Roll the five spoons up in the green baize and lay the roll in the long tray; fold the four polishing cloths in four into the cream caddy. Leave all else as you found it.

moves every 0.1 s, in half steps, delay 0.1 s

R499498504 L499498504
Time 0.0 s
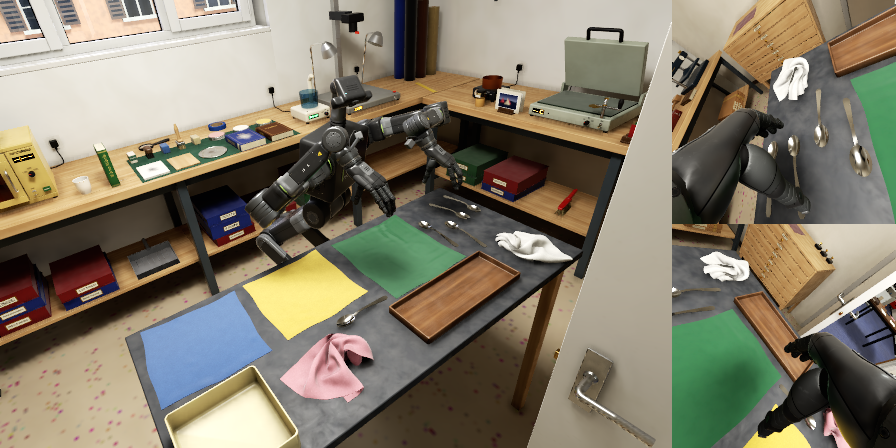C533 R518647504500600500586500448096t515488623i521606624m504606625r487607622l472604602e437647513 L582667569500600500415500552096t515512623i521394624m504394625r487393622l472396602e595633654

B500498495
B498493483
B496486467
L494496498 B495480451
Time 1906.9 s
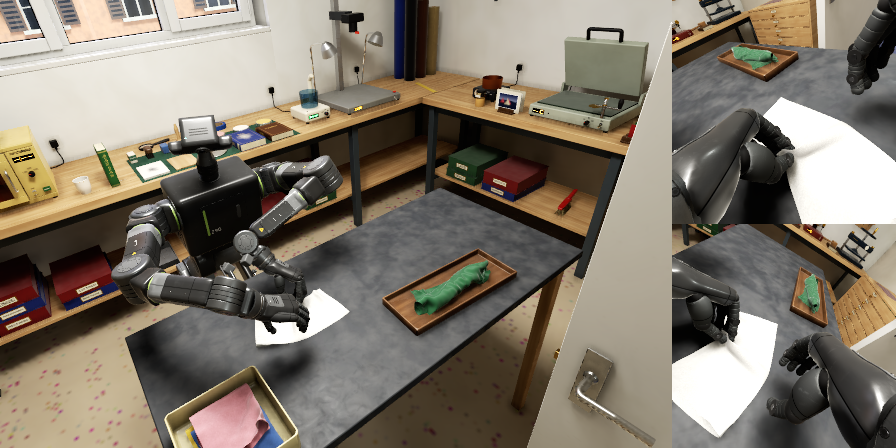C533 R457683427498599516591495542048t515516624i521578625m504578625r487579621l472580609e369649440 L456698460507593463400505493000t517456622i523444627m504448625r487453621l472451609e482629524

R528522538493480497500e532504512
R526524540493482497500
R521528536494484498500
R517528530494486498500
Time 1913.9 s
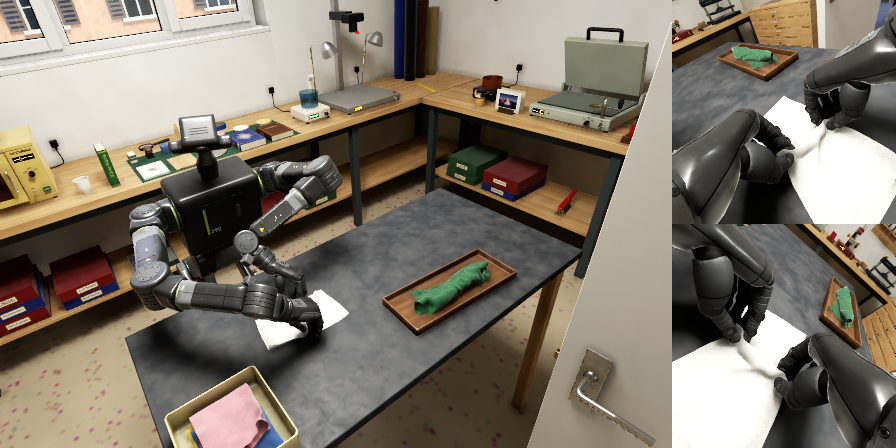C533 R465700439499600508580496560000t518544622i524558625m505558625r487553622l473554609e376658443 L456698460507593463400505493000t517456622i523444627m504448625r487453621l472451609e482629524

hold
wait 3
R497504501
R497502501501498503500 L500496500
R497498501503498503500 L500492500503500499500
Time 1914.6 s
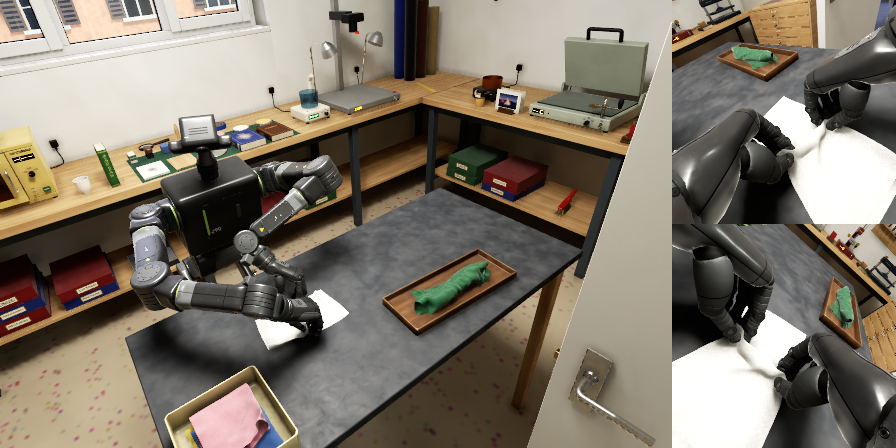C533 R465700439499600508580496560000t517544622i522558625m505557625r487552622l473554609e376658443 L456698460507593463400505493000t517456622i523444627m504448625r487453621l472451609e482629524

R497492501505496504500 L500490500504500500500
R498484499505496504500m500491496 L499488502504500500500
R500480500505496504500 L499486502504498500500
R501476503506496507500r500499500 L499482502506498500500
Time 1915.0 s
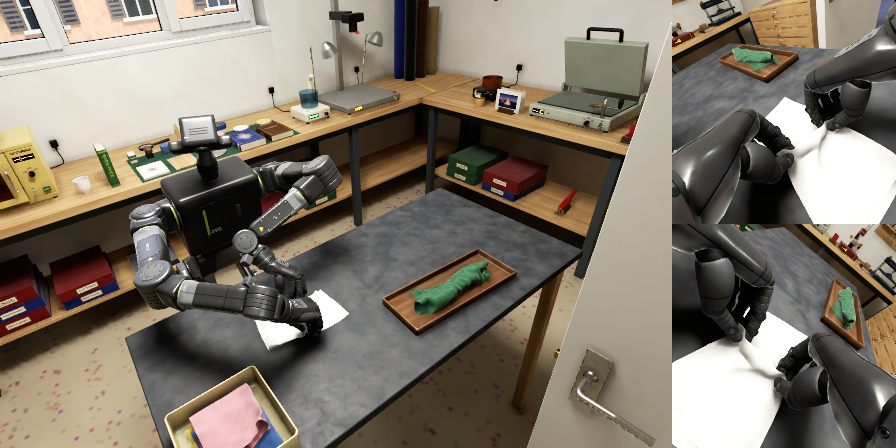C533 R465699439497599511579496561000t517544622i522558625m505556625r487552622l473554609e378657444 L456696459508594465400505493000t517456622i523444627m504448625r487453621l472451609e481629524

R501476503508494507500 L499482502508498501500
R501474503508492507500 L500478500510496502500
R502474501508492507500 L500476500510496502500e487488495
R500470500508492507500 L498472499510496502500e484482496
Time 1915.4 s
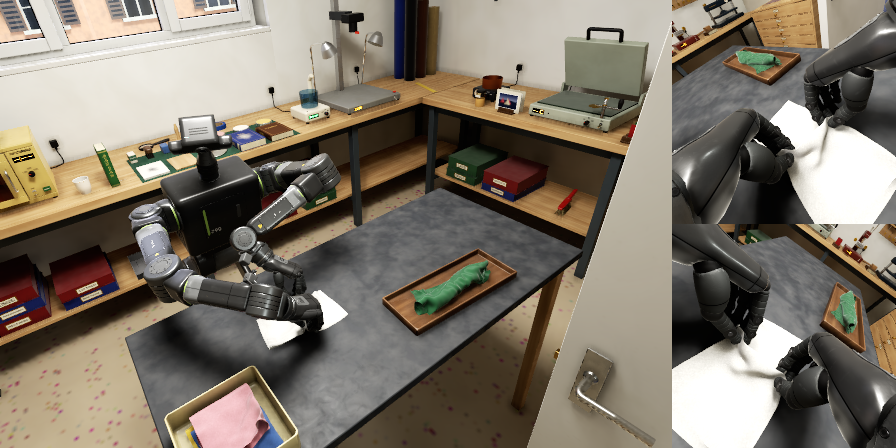C533 R465694439491598516576496565000t517544622i522558625m504556624r487552622l473554609e386654448 L456693459508596472401505491000t517456622i523444627m504448625r487453621l472451609e479627524

R499468504509494505500 L497470501508498501500e488486498
R498466506505496504500 L499468502506498500500e495488502
R498466506 L499468502
R499468504 L500468500
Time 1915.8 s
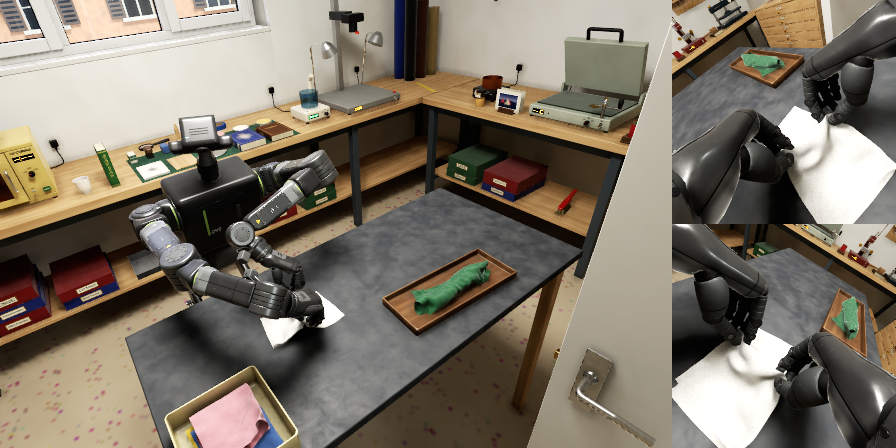C533 R465689439488597520574495567000t517544622i522558625m504556624r487551622l473554609e393651453 L456688460507597477401505490000t517456622i523444627m504448625r487453621l472451609e478624524

R497474503l500499500 L499472502
R497480503 L499480502
R497486503 L499486502
hold
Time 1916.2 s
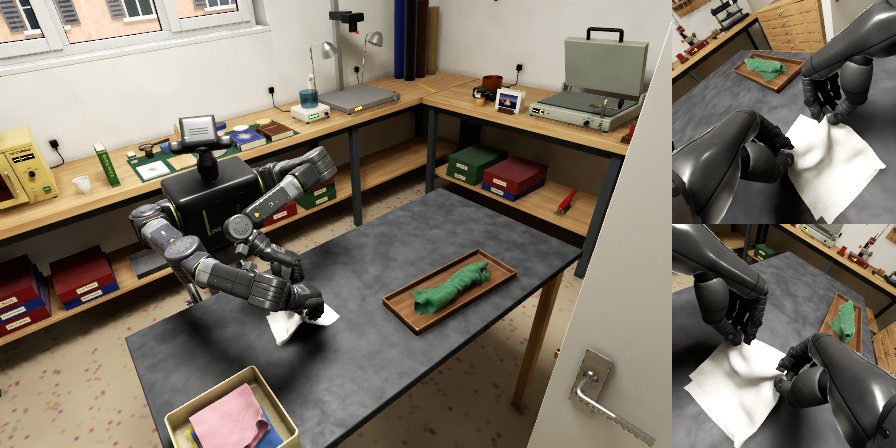C533 R466684438487597520574496567000t517544622i522558625m504556624r487551622l473554609e395648456 L456683459508597477401505489000t517456622i523444627m504448625r487453621l472451609e478622525

hold
hold
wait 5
R495494507 L497496503
R495488509 L496490505
